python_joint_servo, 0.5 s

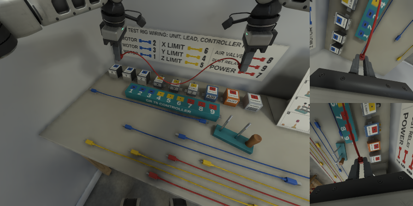R joints 110 44 -107 77 100 -97 -40, 511 -315 238, -6 -14 -99, 94 -35 -1, 13. L joints 100 17 -93 59 87 -95 -56, 589 143 238, 13 13 -98, -99 12 -12, 13. Torso joints 389. Base. Head 0 48. Camera 119 0 481, 67 0 -74, 0 -100 0
right.servo_j([1.925, 0.769, -1.873, 1.337, 1.739, -1.701, -0.691])
right.gripper.move(0.013)
left.servo_j([1.748, 0.304, -1.617, 1.033, 1.524, -1.652, -0.973])
left.gripper.move(0.013)
torso.move(0.389)
base.move(0.000, 0.000, 0.000)
head.move(-0.001, 0.839)

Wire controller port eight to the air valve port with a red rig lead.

right.servo_j([1.720, 0.786, -1.696, 0.833, 1.942, -1.509, -1.175])
right.gripper.move(0.000)
left.servo_j([1.617, 0.181, -1.469, 1.019, 1.688, -1.393, -0.706])
left.gripper.move(0.000)
torso.move(0.391)
